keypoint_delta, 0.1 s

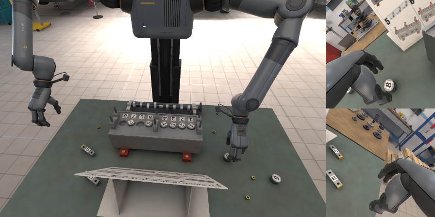R -500 519 492, 0 100 -1, -26 -1 -97, 61, tips 16 8 124, 27 85 125, 6 85 125, -13 40 66. L 285 636 391, 0 100 1, 10 -1 100, 60, tips 16 -8 124, 27 -85 125, 6 -85 125, -13 -40 66. Base. Camera 704, -1 69 72, 100 2 0

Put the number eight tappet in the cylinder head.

R500500500501500505499500496t500500500i500500500m500500500r500500499 L499508501501501495502501504t500499500i500500500m500500500r500500500 B500500500
